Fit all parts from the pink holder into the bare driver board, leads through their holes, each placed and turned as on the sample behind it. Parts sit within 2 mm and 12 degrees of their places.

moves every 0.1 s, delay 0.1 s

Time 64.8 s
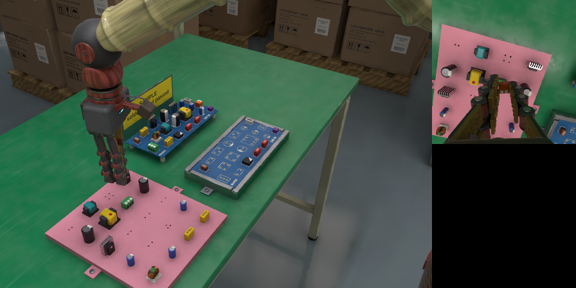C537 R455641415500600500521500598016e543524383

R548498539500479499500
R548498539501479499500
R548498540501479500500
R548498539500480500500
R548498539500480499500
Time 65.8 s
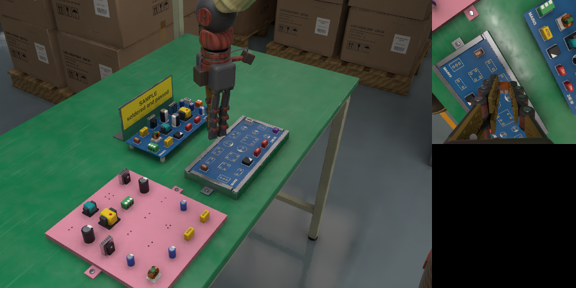C537 R505641456500600499448500585016e567505405

R548499539501479499500
R547501538501480499500
R543503536500481500500
R538508531500484500500
R529513523501488499500
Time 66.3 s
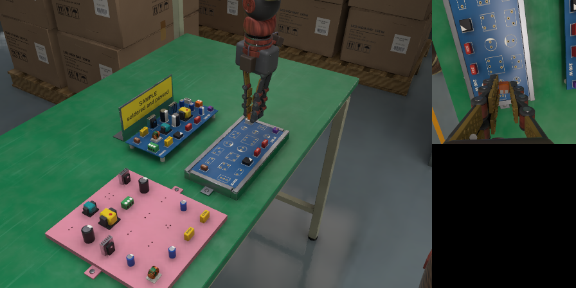C537 R528643476500600499421501561016e580503417

R519517515501492499500
R509514506
R503509501
R500503499
hold
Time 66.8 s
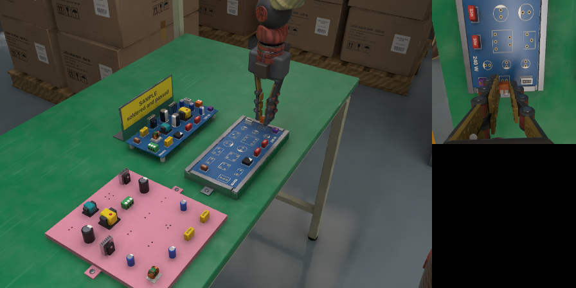C537 R535650482501600499415501553016e582507423

hold
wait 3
R500499498
hold
hold
hold
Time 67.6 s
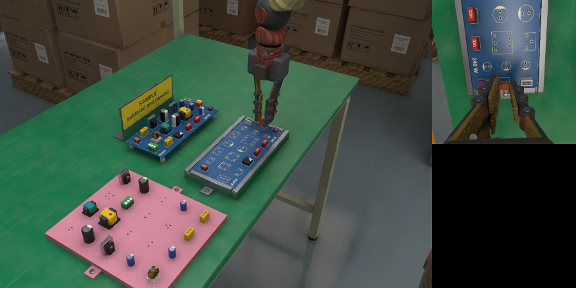C537 R535651481501600499415501553016e582508423

hold
R501500500
R500502500
R500503499
R500502498
R501501499
R501501499
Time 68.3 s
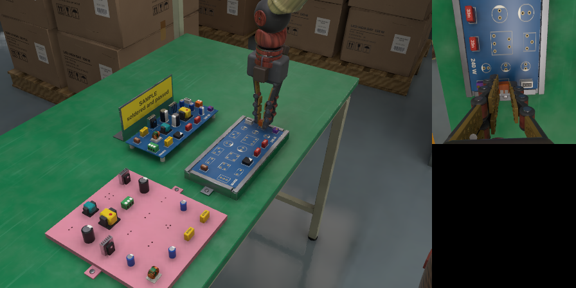C537 R534652481501600499415501553016e581509423

R501501500500500501500
R501501499
hold
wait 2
R501498500500500500510
R501498500500500500506
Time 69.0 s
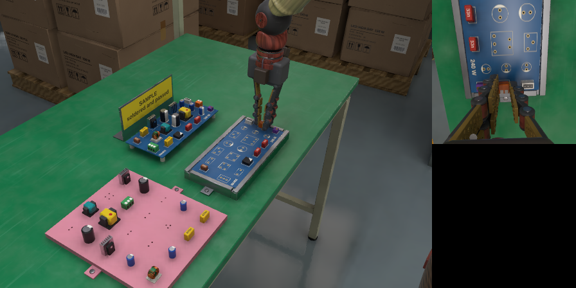C537 R535653481500600499415500553016e581509424

hold
hold
hold
hold
hold
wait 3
